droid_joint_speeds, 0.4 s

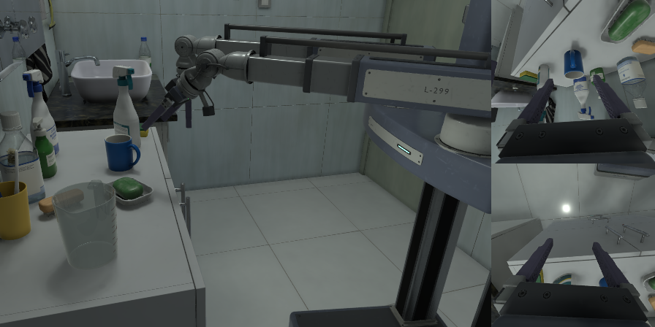R joints 23 97 137 0 -90 -23, 636 -415 947, 0 0 -100, 0 100 0, 80. L joints -28 77 115 1 -46 -1, 719 -189 1015, 61 -34 -71, 48 87 0, 80. Torso joints 696. Camera 612 869 1350, -12 -91 -40, -99 12 3

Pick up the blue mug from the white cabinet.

[0.00, -0.001, -0.001, 0.00, 0.00, 0.00, 0.00, 0.00, 0.005, 0.005, 0.00, -0.04, 0.00, 0.00, -0.100]
